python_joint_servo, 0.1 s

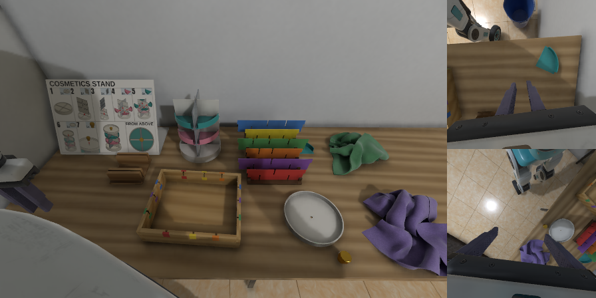R joints 113 70 -78 126 -63 111 -83, 310 -290 344, 0 0 -100, 58 81 0, 128. L joints 65 125 -94 108 97 -63 13, 152 611 106, 0 0 -100, -53 85 0, 29. Torso joints 390. Base. Camera 143 38 583, 64 33 -69, 46 -89 0
right.servo_j([1.967, 1.221, -1.369, 2.196, -1.101, 1.939, -1.440])
right.gripper.move(0.128)
left.servo_j([1.138, 2.175, -1.636, 1.888, 1.686, -1.095, 0.230])
left.gripper.move(0.029)
torso.move(0.390)
base.move(0.000, 0.000, 0.000)

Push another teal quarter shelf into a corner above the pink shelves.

right.servo_j([1.966, 1.220, -1.370, 2.197, -1.102, 1.938, -1.440])
left.servo_j([1.165, 2.217, -1.738, 1.780, 1.731, -1.044, 0.131])
